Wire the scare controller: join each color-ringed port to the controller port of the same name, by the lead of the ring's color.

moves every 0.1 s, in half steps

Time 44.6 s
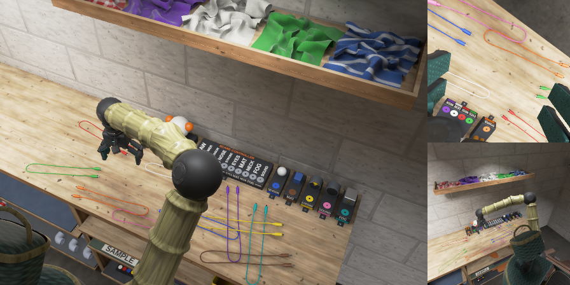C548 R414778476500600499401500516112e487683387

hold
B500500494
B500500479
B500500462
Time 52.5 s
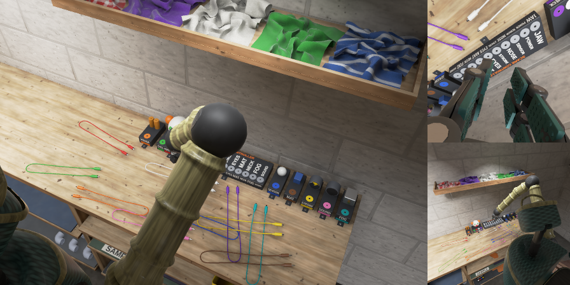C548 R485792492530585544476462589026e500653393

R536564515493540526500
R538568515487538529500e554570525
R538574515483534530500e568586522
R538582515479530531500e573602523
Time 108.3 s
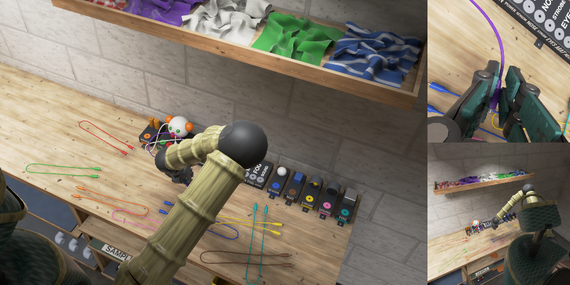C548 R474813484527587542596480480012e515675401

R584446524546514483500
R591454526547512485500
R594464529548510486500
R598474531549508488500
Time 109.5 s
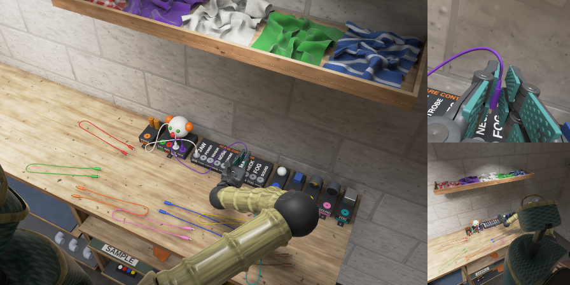C548 R528817507542503590591499458012e547726387

R516580516519500498500e488584539
R504572505e486560533
R498550494
R494528489
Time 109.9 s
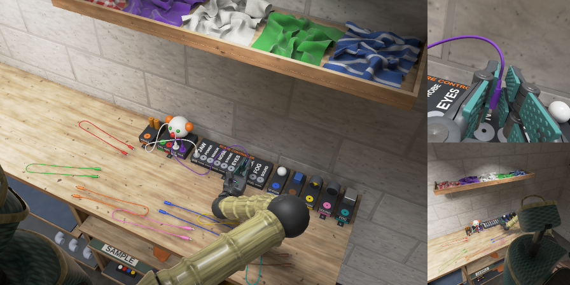C548 R528828507543500590590500457012e546734391

R495512491
hold
hold
R500508500502500499500
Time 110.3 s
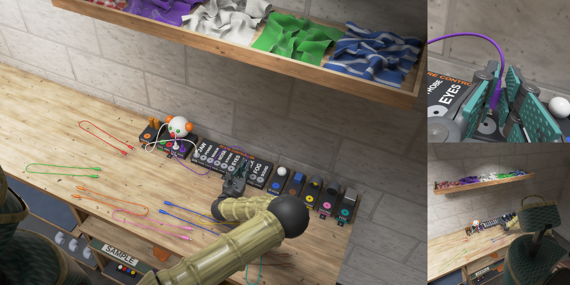C548 R528829506543500590590500457012e546735391

R500514500
R501522502
R503524503
R500522500
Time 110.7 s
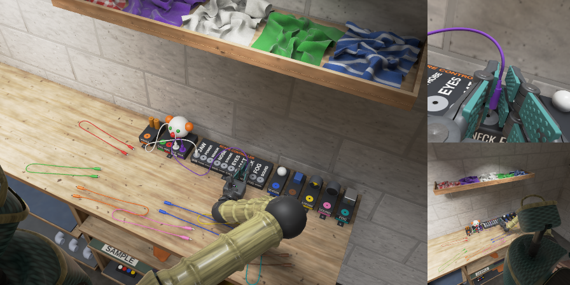C548 R528834507543499590590500457012e545738393

R497514500
R500506500
R500504500
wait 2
R499506498
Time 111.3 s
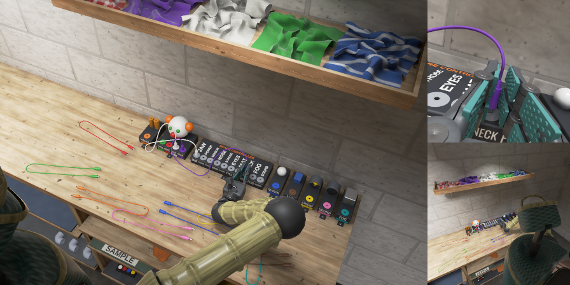C548 R528835507543499590590500457012e544740393

R498508494
R495508491
R494510489
hold
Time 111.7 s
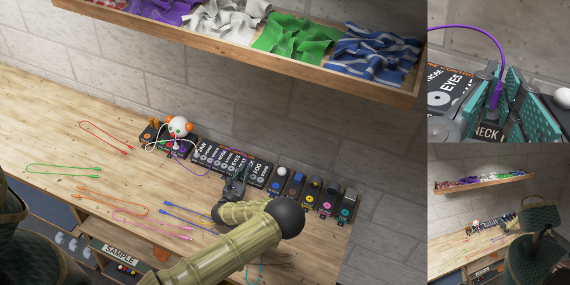C548 R528835506543497590590500457012e544741393

hold
R496508493
hold
R496510493
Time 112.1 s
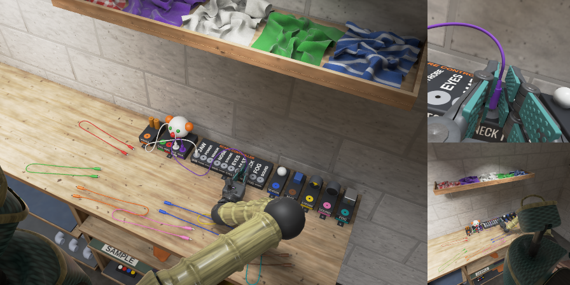C548 R528835506543497590590500457012e544741393

R496516493
R496522493
R498526494
R498530494
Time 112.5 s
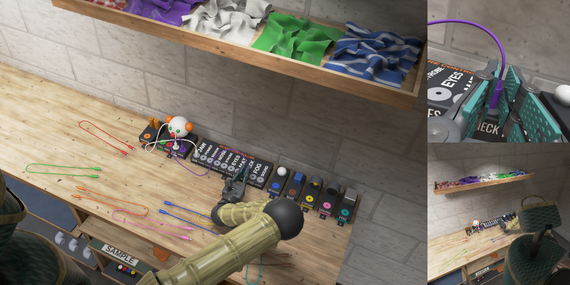C548 R527836506543496590590500457012e544742394

R498526494
hold
hold
R499518496
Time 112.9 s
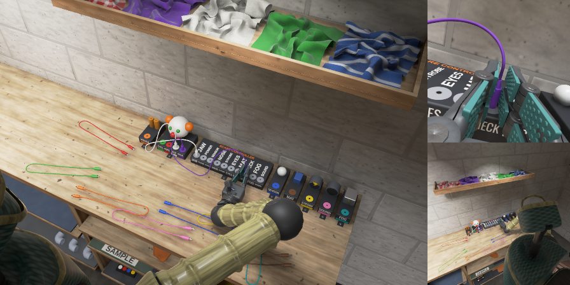C548 R527836506543496590590500457012e544743394

R499510496
R499504496
R499498496
hold
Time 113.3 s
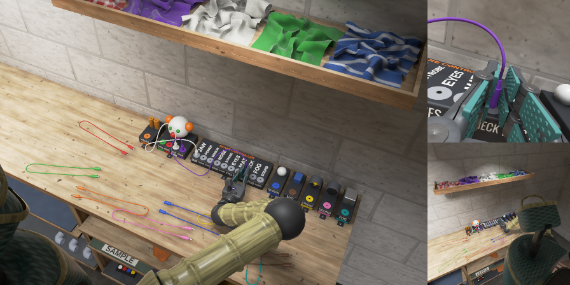C548 R527836506543499590590500457012e544741393

hold
R496498495498500501510
hold
hold
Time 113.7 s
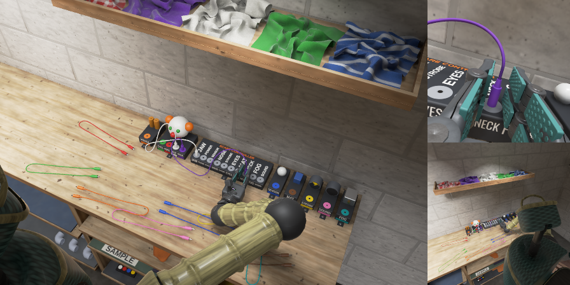C548 R527836505543499590590501457022e545741393

R500498500
R497498497
R493498485
R485492469497498497500
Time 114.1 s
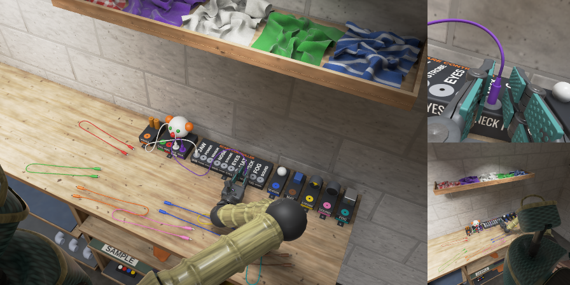C548 R526836503543500591591500457022e545740392

R478484451493494495500
R480470444485486494500
R488458445475474489500
R499452446469466484500e539408406
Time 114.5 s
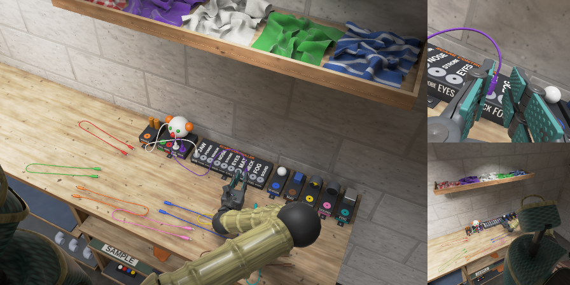C548 R523828491530510595595489471022e551729382

R508456441466466484500e546426377
R516462438466466484500e551450349
R524468431466464484500e546470335
R530476429468466483500e535484339
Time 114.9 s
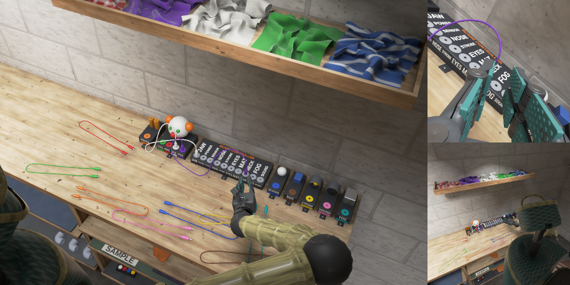C548 R527821477508532594596473501022e561717352

R528482433470468483500e524496356
R529484437472470484500e513496375
R528488443473474486500e503484407
R529492447476476486500e496468436
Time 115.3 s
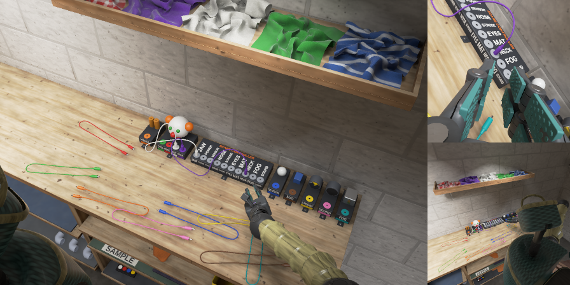C548 R533818464494550587590465526022e564715325

R529494450477476485503e489450462
R531496446474476485500e482428484
R535496442473474483500
R540498438472472482500
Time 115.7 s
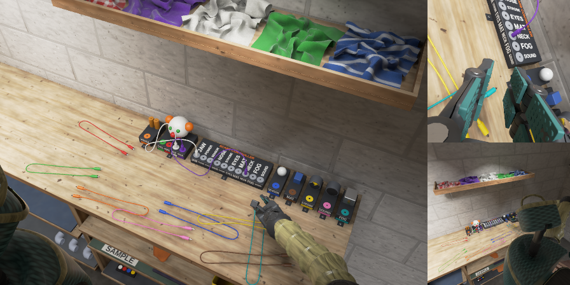C548 R540817451485565574578462549025e561703318

R545502432468470480500
R550504428465468477500
R551508430465466477500e466422534
R549512431464466478500e469438538
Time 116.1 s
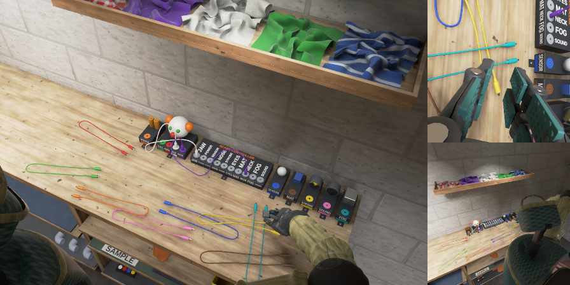C548 R550819436481583552557466575025e554686322

R549514434465466477500e471446547
R547516441465466477500e472452557
R542520447467464478500e474460566
R536526452468464477500e474468576
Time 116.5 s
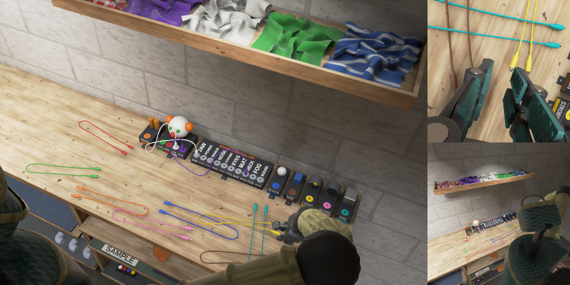C548 R560823423485595527530479593025e549676331

R531528459468462477500e472474585
R523528468471464480500e470480592
R518526480475468482500e468484594
R511522488480474482500e471490581
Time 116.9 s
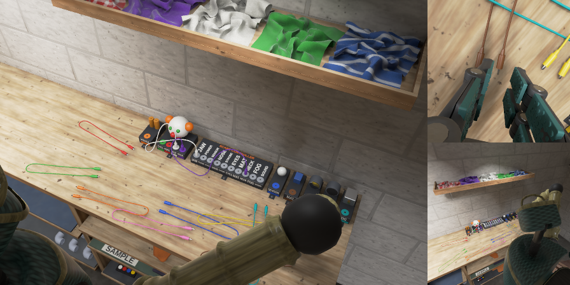C548 R565829417495600505503495600025e543672349

R503516495487482487500e479494556
R500508497492490494500e487498534
Re494498515
hold
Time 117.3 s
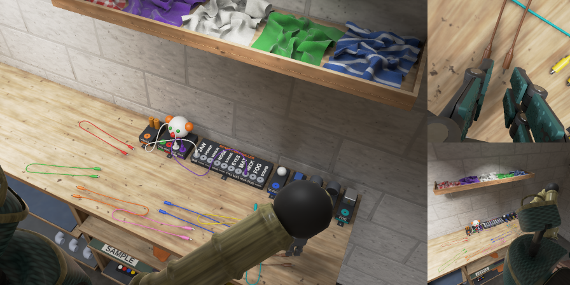C548 R565831417499600500496500600025e540672357

hold
hold
R493508504
R484518506
R472536510500502500500
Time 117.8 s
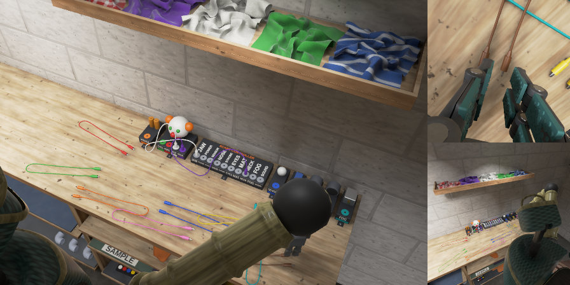C548 R564833417499600500496500600025e540672360

R462552513
R466564512
R476562509
R490548503
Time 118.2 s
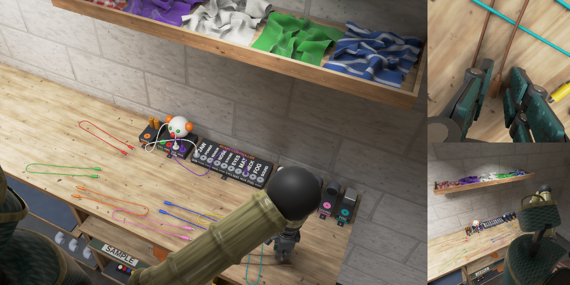C548 R557848420499600500497500600025e539681374

R497530500502500499500
hold
R497502500
hold
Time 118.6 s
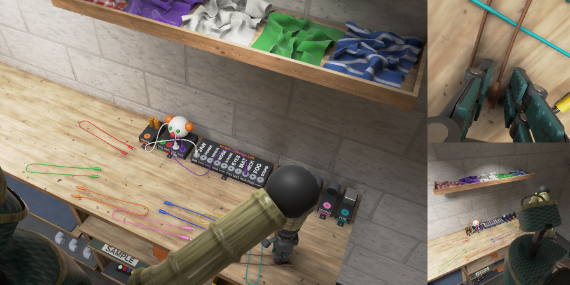C548 R557850420500600500497500600025e539682375

R499504498500500500475
hold
hold
hold
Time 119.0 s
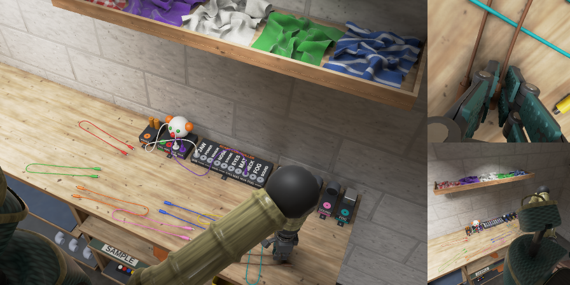C548 R557850420500600500497500600011e539682375

hold
hold
R498490501
R498476501500502500500e499484486
R497450500498504501500e497468468
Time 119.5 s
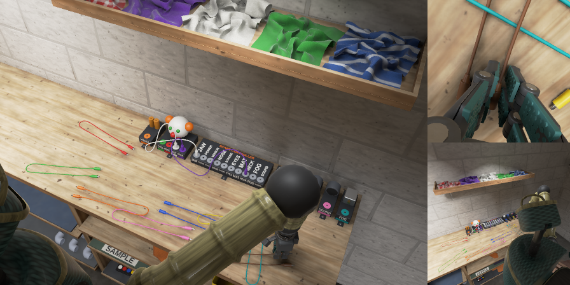C548 R557847420500600500498500600011e539680373

R496428498495506504500e496456454
R494408499494512508500
R492398499492518512500
R490392500489520515500e491452435
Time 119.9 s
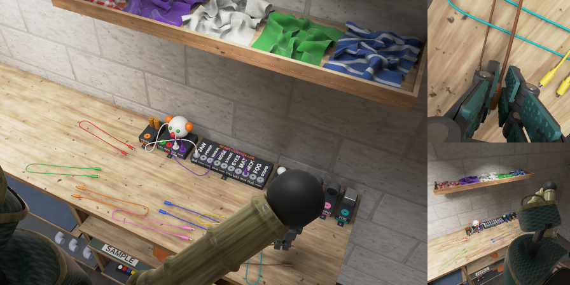C548 R555824420492600495510506599011e537667358

R490392500489522515500e490458441
R490392500489522515500
R489392499489522515500
R487392500487522513500e478460464
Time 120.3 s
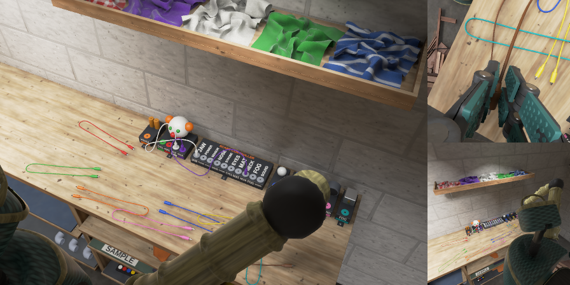C548 R553803419482598490524514596011e533659351

R487392500487522513500
R489392499487522513500
R487392500486524511500e469462479
R486394501488524510500
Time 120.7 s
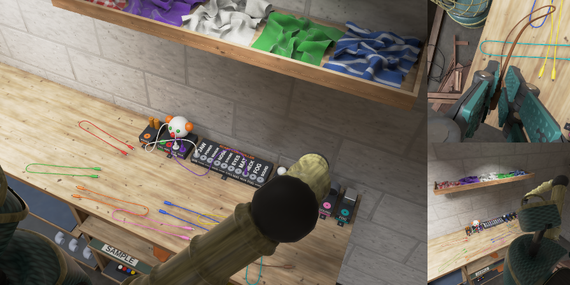C548 R551780420472595486538525589011e527650344

R487392500488524510500
R486392499486524509500e461462491
R484392500485522507500e461464491
R484392500485522507500e459466495
